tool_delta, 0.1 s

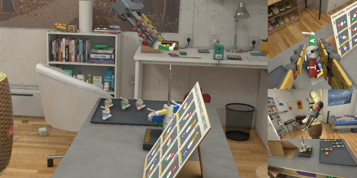R 75 183 1467, 60 63 -50, -63 -1 -77, 30. Camera 527, 1 24 97, 100 -3 0

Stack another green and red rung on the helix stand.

R529528508473505519470
